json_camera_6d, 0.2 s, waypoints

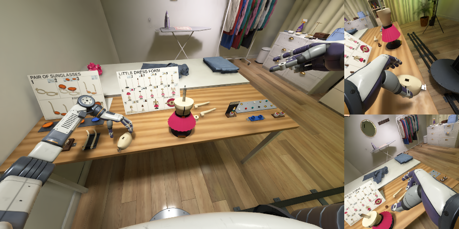R 340 -167 373, -66 5 75, 60 -57 56, 57, tips 15 -2 125, 15 96 126, 6 44 74, -10 40 66, -21 39 60. L -281 102 637, 21 90 38, -95 27 -13, 91, tips 15 6 125, 21 -100 126, 3 -100 126, -13 -100 122, -28 -100 105. Base. Head -8 46. Camera 613, 0 -70 -72
{"right": {"position": [0.340, -0.167, 0.373], "rotation": [-0.458, -0.818, -0.348, 0.599, -0.573, 0.559], "gripper": 0.057, "thumb": [0.015, -0.002, 0.125], "index": [0.015, 0.096, 0.126], "middle": [0.006, 0.044, 0.074], "ring": [-0.010, 0.040, 0.066], "little": [-0.021, 0.039, 0.060]}, "left": {"position": [-0.281, 0.102, 0.637], "rotation": [0.225, 0.331, -0.916, -0.952, 0.273, -0.135], "gripper": 0.091, "thumb": [0.015, 0.006, 0.125], "index": [0.021, -0.100, 0.126], "middle": [0.003, -0.100, 0.126], "ring": [-0.013, -0.100, 0.122], "little": [-0.028, -0.100, 0.105]}, "base": [0.000, 0.000, 0.000], "head": [-0.141, 0.799]}

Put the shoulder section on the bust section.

{"right": {"position": [0.340, -0.167, 0.373], "rotation": [-0.458, -0.818, -0.348, 0.599, -0.573, 0.559], "gripper": 0.058, "thumb": [0.015, -0.002, 0.125], "index": [0.015, 0.096, 0.126], "middle": [0.006, 0.044, 0.074], "ring": [-0.010, 0.040, 0.066], "little": [-0.021, 0.039, 0.060]}, "left": {"position": [-0.281, 0.100, 0.640], "rotation": [0.072, 0.351, -0.934, -0.989, 0.146, -0.022], "gripper": 0.091, "thumb": [0.015, 0.006, 0.125], "index": [0.021, -0.100, 0.126], "middle": [0.004, -0.100, 0.126], "ring": [-0.012, -0.100, 0.122], "little": [-0.028, -0.100, 0.105]}, "base": [0.000, 0.000, 0.000], "head": [-0.140, 0.799]}
